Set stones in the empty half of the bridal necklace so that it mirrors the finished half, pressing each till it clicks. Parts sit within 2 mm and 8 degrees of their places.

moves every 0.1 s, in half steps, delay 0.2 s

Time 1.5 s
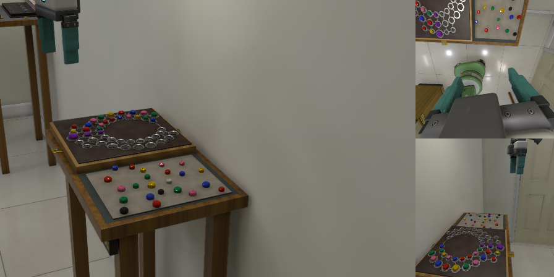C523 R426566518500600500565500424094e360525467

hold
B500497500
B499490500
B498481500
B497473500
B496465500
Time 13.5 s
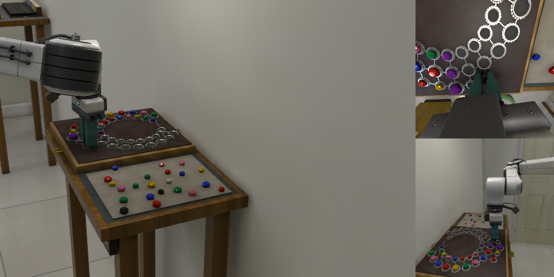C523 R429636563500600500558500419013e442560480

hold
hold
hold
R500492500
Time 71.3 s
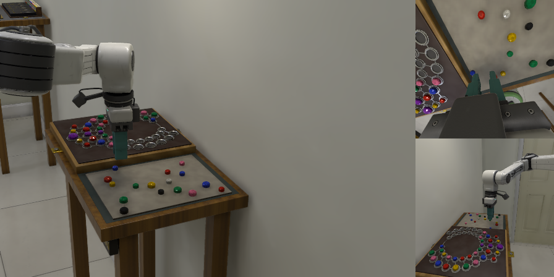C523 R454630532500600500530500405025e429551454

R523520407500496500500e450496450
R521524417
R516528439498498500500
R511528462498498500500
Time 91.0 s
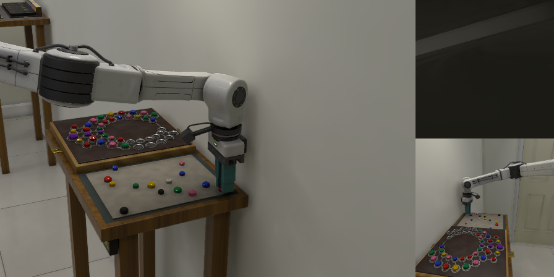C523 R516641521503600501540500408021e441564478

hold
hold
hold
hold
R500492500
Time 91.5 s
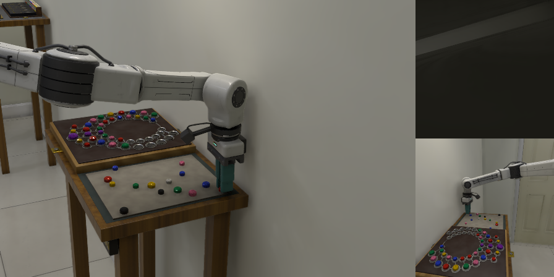C523 R516641521503600501540500408013e441564477

R500482500
R492470506
R477464521
R455464539e495472482
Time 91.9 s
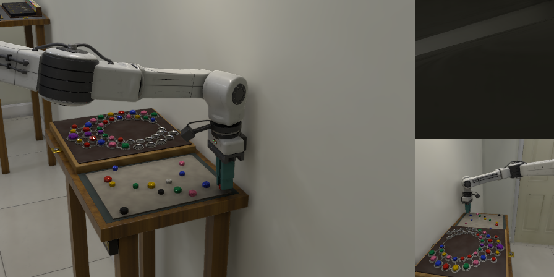C523 R515638521503600501540500408012e441562477

R434468558500500502500e495470484
R420476569e496472486
R414482573
R414486573500500502500
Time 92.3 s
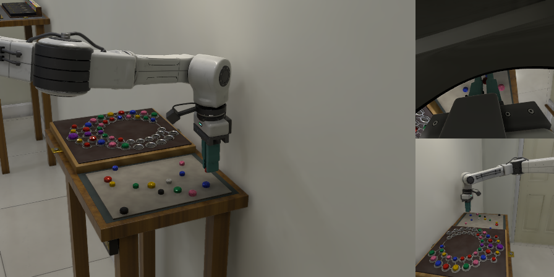C523 R505632530503600501540500408012e440558474

R414490575
R414492575498500504500e507488518
R412494575e511488528
R414496575e511492530
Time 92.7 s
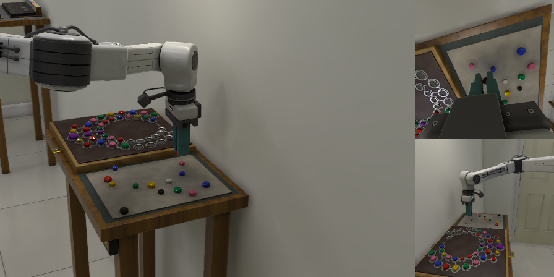C523 R487630545503600501539500408012e440555473

R414500575e511496532
R418502571500498502500
R422502567
R434508556500500502500
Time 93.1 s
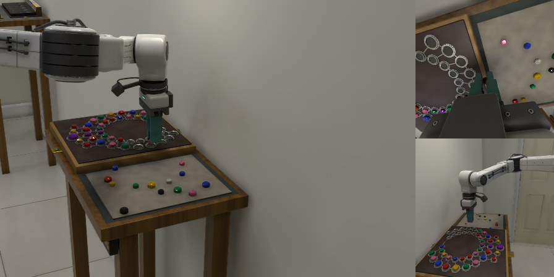C523 R469630561502600500540499408012e442553479

R449512544
R469514527e507508522
R486512510e502504510
R498508502e502502502
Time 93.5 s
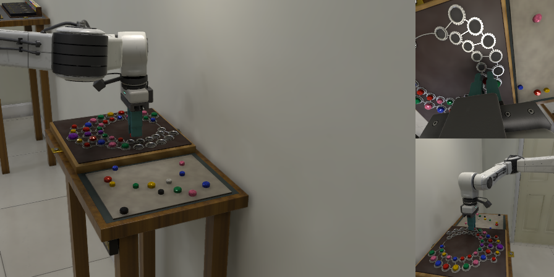C523 R456632572501600500540500408012e445556488

R500506498
hold
hold
R500498500
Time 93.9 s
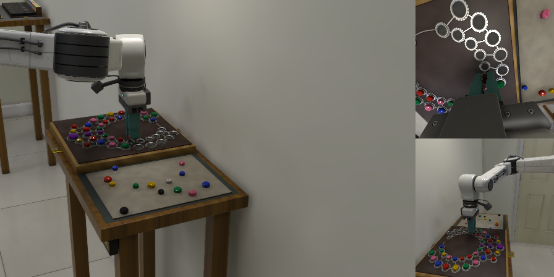C523 R456633572500600500540500408012e445556489

hold
hold
hold
R500498500
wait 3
R500504500
R500510500
R500518500
R500522500
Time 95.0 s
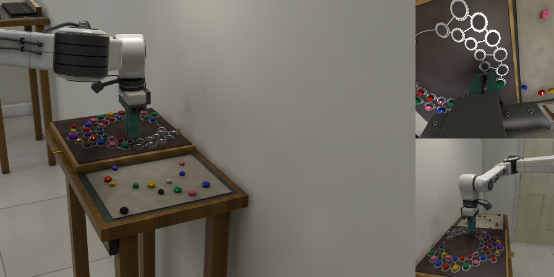C523 R456633572500600500540500408012e445556489

R500524500
R500528500
R500516500
R500504500
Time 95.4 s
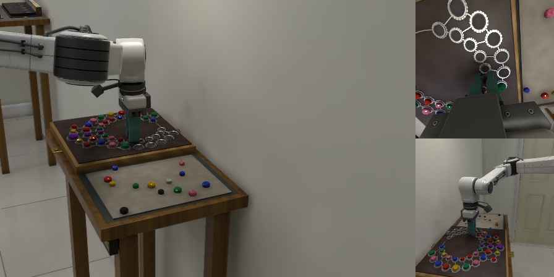C523 R456635572501600500540500408012e445558489

R500498500
hold
hold
R500498500500500500510
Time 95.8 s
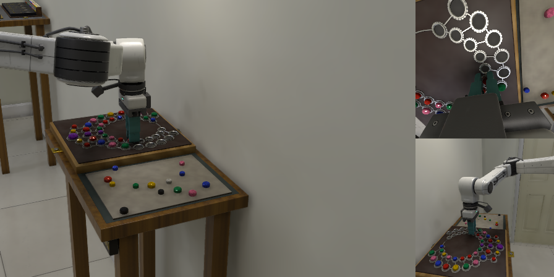C523 R456635573500600500540500408012e445558489

R500498500500500500504
hold
hold
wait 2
R500496500
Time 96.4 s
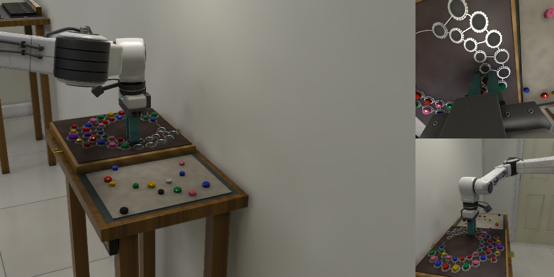C523 R456635573500600500540500408016e445558489

R500488498e502486502
R500480496
R507476478
R516478453500500502510
R528486427
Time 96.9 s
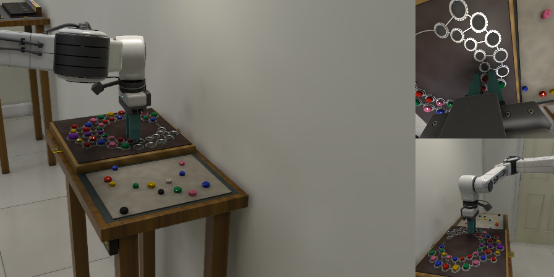C523 R456633572501600500540500408016e445556489

R535492409500500500500e473486423
R537498399e469484423
R539502397
R539506399
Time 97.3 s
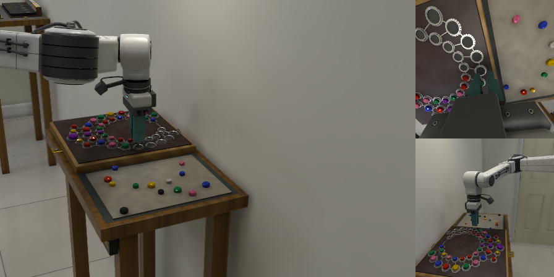C523 R462630556500600500540500408019e439553472

R539514399
R535518405e466504443
R531522415e471504455
R524526437e479510469
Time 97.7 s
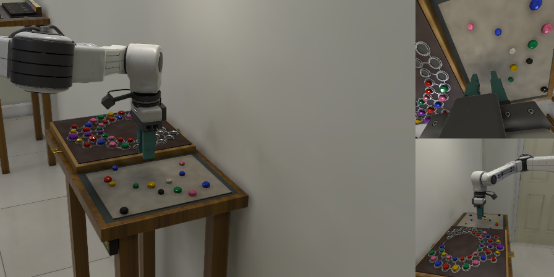C523 R469631537500600500540500408026e434553461

R515530459e487518480
R507522482e496512494
R502518494e502508500
hold
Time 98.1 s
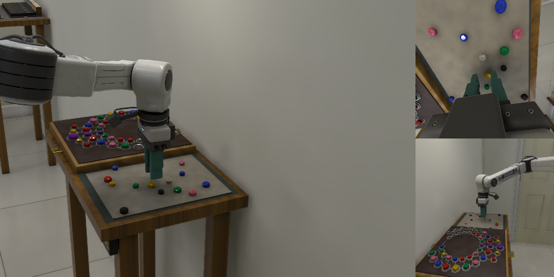C523 R474637523500600500540500408026e429555454

hold
hold
R498506500
R498512500
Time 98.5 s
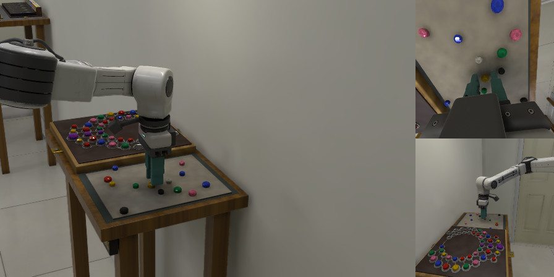C523 R475639523500600500540500408026e429556454

R498512500
R500508500
hold
hold
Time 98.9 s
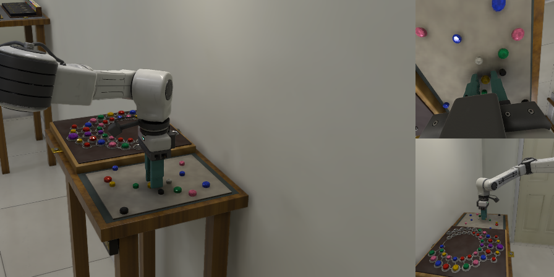C523 R475641523500600500540500408026e429558454

R500498500500500500474
hold
hold
R500500500
hold
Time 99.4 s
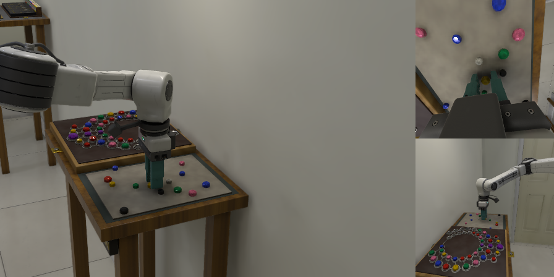C523 R475641523500600500540500408023e429558454

hold
R500498500
R500488500
R498476502
R494466512
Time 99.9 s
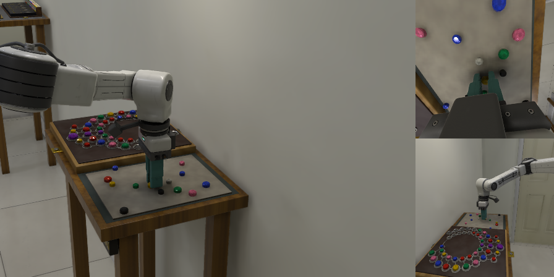C523 R475641523500600500540500408017e429558454

R491460528
R486462552
R480468573e527484541
R475478585e534486555
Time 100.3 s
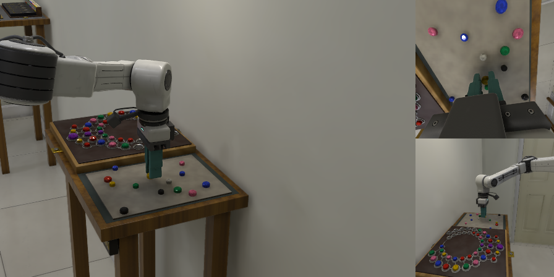C523 R473634527500600500540500408017e431554456

R473484587e532490555
R473490587
R473494587
R475498583
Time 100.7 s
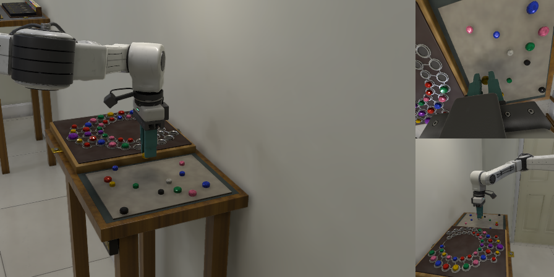C523 R469630542500600500540500408017e436552465

R478504575
R484510557e518504549
R487514540e513508536
R493514520e507510516
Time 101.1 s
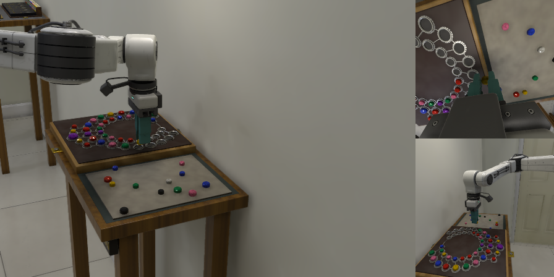C523 R464630559500600500540500408017e441554478

R498512506
R500508500
R500500500
hold
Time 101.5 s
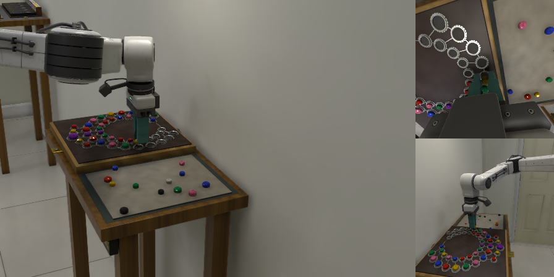C523 R462633564500600500540500408017e443555482

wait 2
R500504500
R500510500
R500516500
R500520500
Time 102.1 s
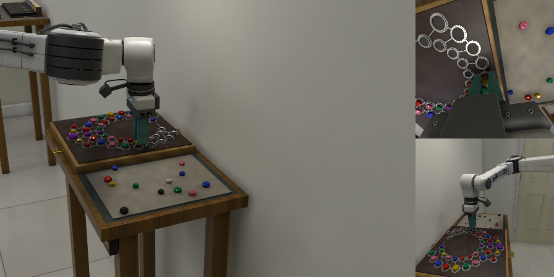C523 R462633565500600500540500408017e443556482

R500524500
R500530500
R500518500
R500506500
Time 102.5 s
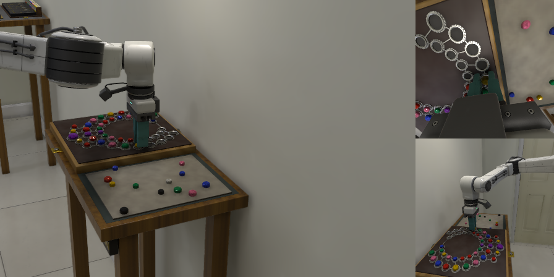C523 R462635565500600500540500408017e443557483

R500502500
R500500500
hold
hold
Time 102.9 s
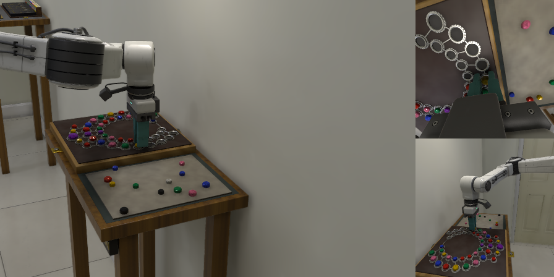C523 R462635565500600500540500408017e443558483

R502500500500500500510
R502500500500500500505
hold
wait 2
R498498500
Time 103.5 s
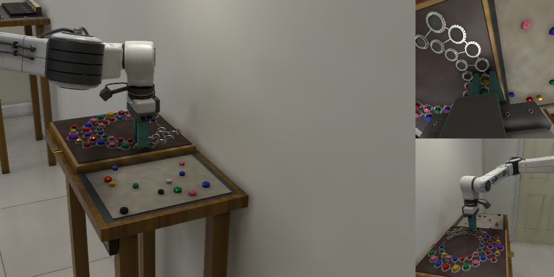C523 R462635565500600500540500408022e443558483

R498486500
R500462500
R496442492
R489432480
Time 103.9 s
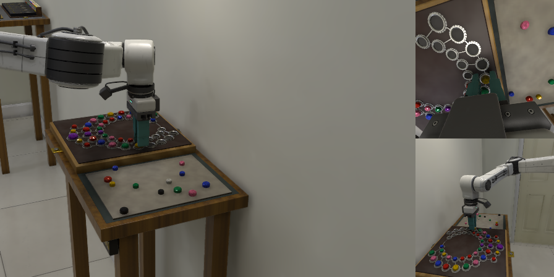C523 R462633565500600500540500408022e443557483

R479446463e485460460
R468472441e476472441
R462504431e472494433
R462528431e470512433
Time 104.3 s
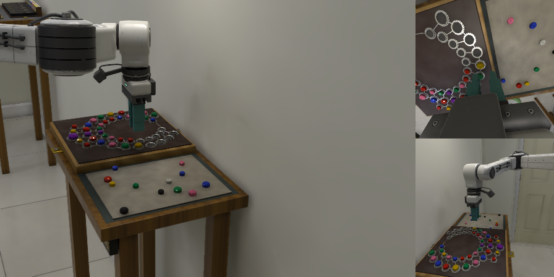C523 R458621557500600500540500408022e440549474

R468550443e474526447
R475560455
R483558471
R491550484
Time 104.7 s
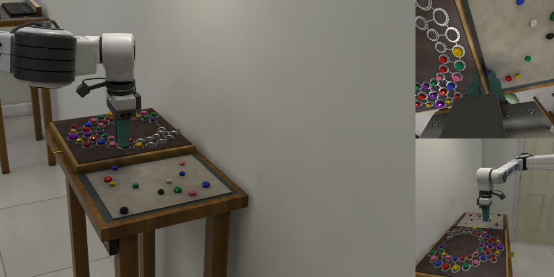C523 R452629546500600500540500408022e435551464

R496536494
R500522498
R500512500
hold
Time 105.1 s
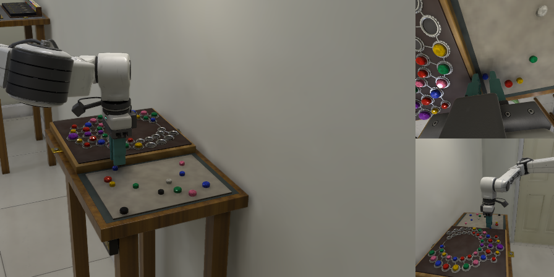C523 R450638543500600500540500408022e434558461

hold
R500514500
R500522500
R500524500
R500528500498500500479
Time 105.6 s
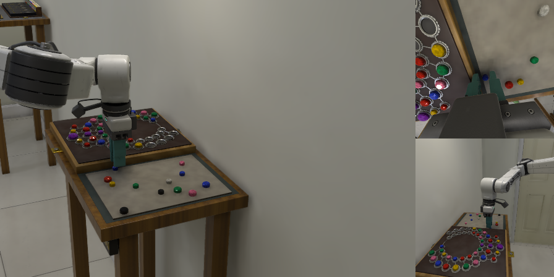C523 R450638543500600501540501408022e433559461

hold
hold
hold
hold
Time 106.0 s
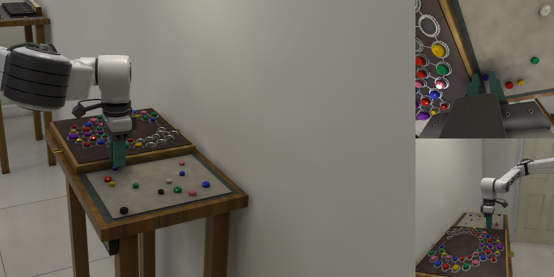C523 R450638543499600502540502409021e433560460

hold
hold
hold
R507524482492502496500
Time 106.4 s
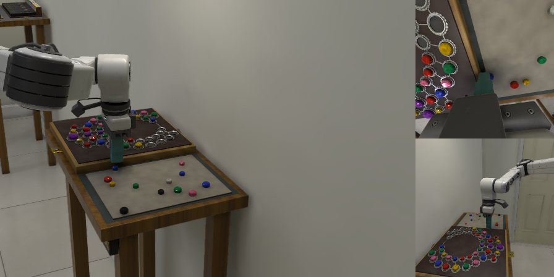C523 R449638545499600503541503409000e434560461

R507502482e502484502
R509474484
R508436506
R509414528
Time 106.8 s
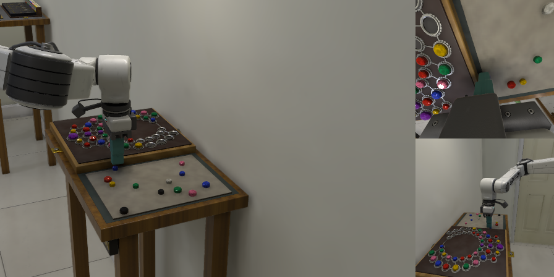C523 R450638543499600501539501408000e434559461

R520426551
R530448573e534468571
R535476591e539486587
R535500593e537504595
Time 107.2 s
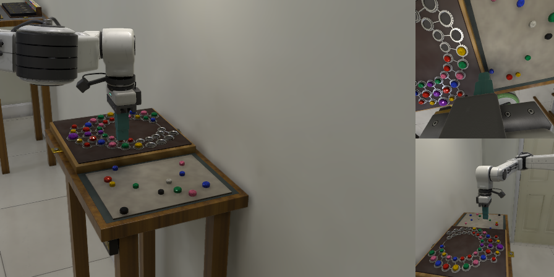C523 R453623550500600500540500408000e436551465

R531524585
R526538571
R518546547
R511544526
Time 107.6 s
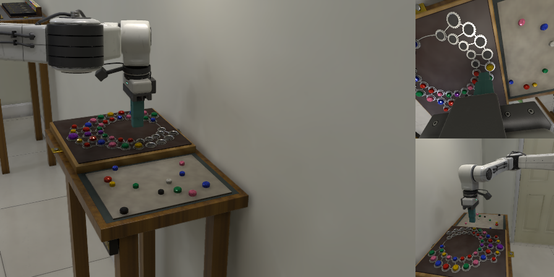C523 R460624569500600499540500408000e443550484

R504532508
R500518502
hold
R500502500
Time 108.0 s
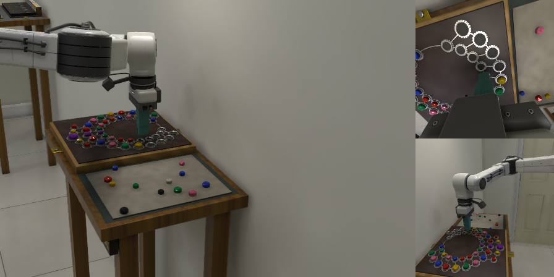C523 R462632574500600499540500408000e445557491

hold
hold
hold
R498492496500510500521
R496486490500522500500
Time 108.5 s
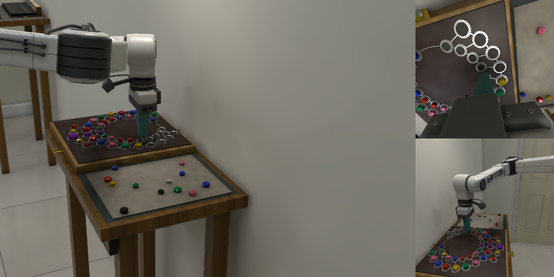C523 R462633574500600500540500408000e445558491

R493484478500530500500
R489488468500534500500
R483490457500536500500
R480492447500536500500
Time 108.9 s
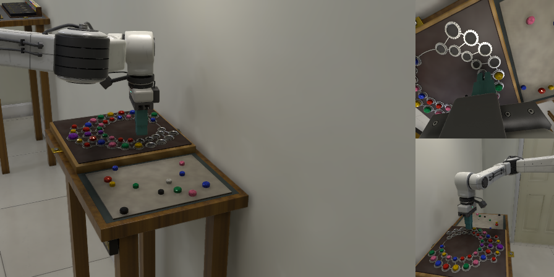C523 R461630571500600500524500403008e445557489

R480496443500536500500
R480502443500536500500
R478506445500536502500e480500447
R478508445500536502500e478500447
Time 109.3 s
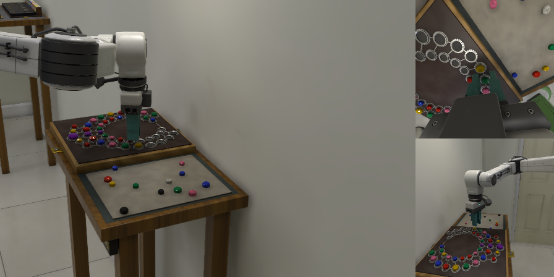C523 R457629559501600500495500400021e441557475

R478510445500536500500e476504447
R480514447500534500500e476504451
R482522453500534500500e477512459
R485526460500534500500
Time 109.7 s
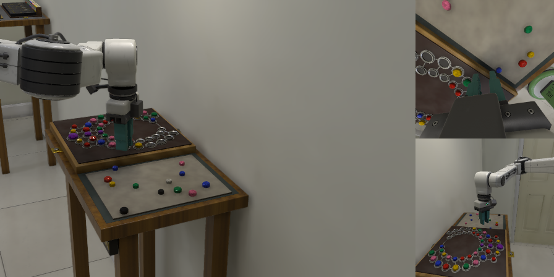C523 R453631549500600500472500404021e437557467

R489526474500532500500
R494524486500526500500
R498520494500516500500
R500514498
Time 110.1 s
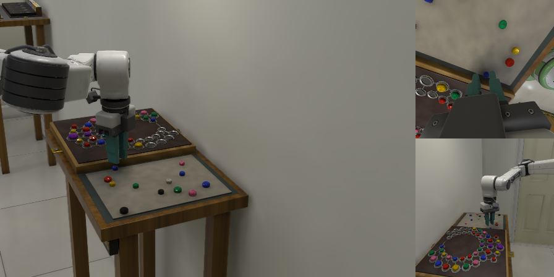C523 R450636541500600500450501413021e432560459

hold
hold
hold
R500506500
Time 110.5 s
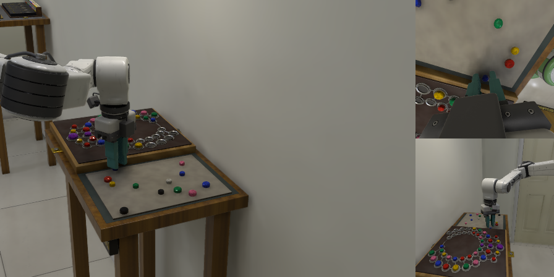C523 R450639541500600500446501416021e432563458

R500514500
R500514500
R500506500
R500502500
R500500500500500500479
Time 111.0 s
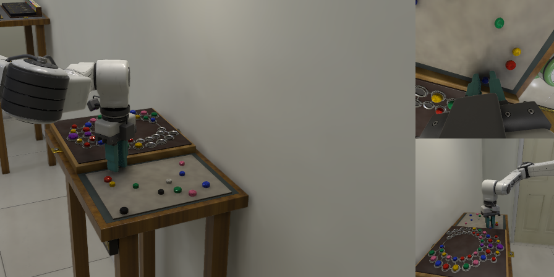C523 R450641541500600500446500416021e432565458

hold
hold
R498500500
hold
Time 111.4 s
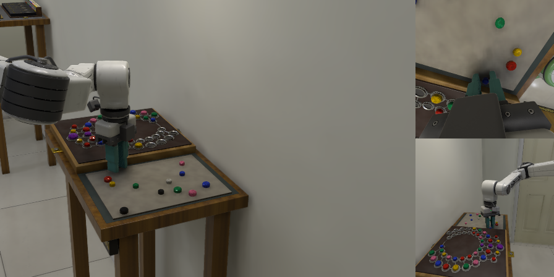C523 R450641541500600500446501416021e432565459

hold
R500498500
R500484500
R500466502500498500500
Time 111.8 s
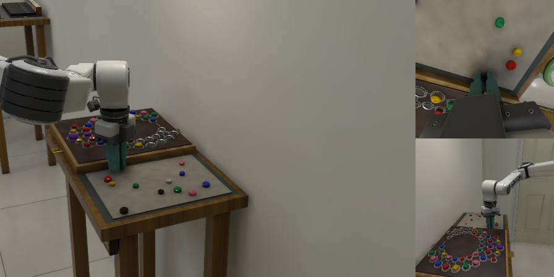C523 R450641541500600500446501416012e432565459

R504454508500490500500e506464506
R507452520498478500500
R515456540498468500500
R522464555500464502500
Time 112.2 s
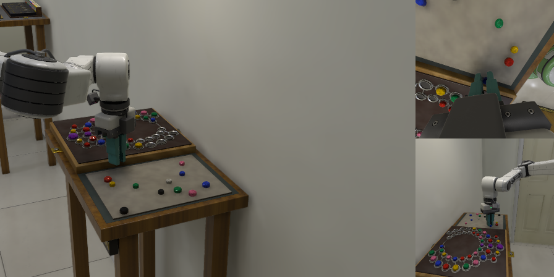C523 R450636542500600500449501414012e432561459

R526474565500462502500
R526484571500462500500
R526492573502460498500e528492569
R526500571502460498500
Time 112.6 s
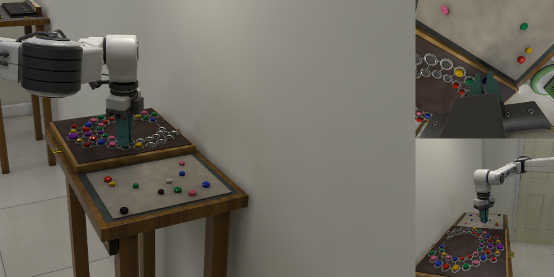C523 R454628552499600500472499404012e438556469

R524506565500462500500
R522512559500464500500
R515520544500466500500
R511522528500472498500
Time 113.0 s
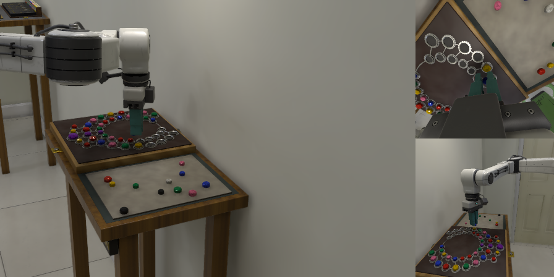C523 R460628567500600500500500400012e443556483

R504520512500484500500
R502514504502494500500
R500506500
hold
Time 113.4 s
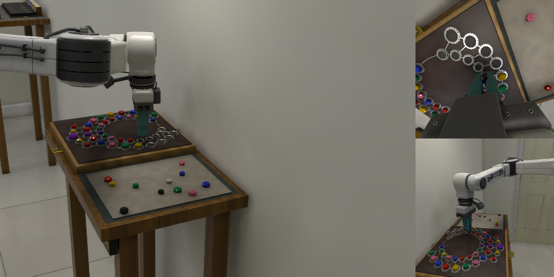C523 R462632574500600499520499402012e445559491

hold
hold
R500504500
R500510502
R500516502
